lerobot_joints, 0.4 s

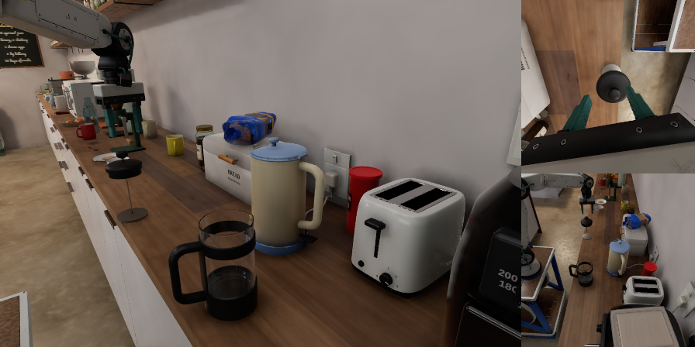R joints -41 9 94 0 78 -62, 639 320 263, 0 0 -100, -97 -22 0, 62. Camera 439 -586 436, 54 77 -34, 81 -58 -2
{"j1.pos": -40.9, "j2.pos": 8.8, "j3.pos": 93.8, "j4.pos": 0.0, "j5.pos": 77.5, "j6.pos": -62.1, "grip.pos": 56}

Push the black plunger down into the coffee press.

{"j1.pos": -44.0, "j2.pos": 9.7, "j3.pos": 94.2, "j4.pos": 0.0, "j5.pos": 76.3, "j6.pos": -59.0, "grip.pos": 56}
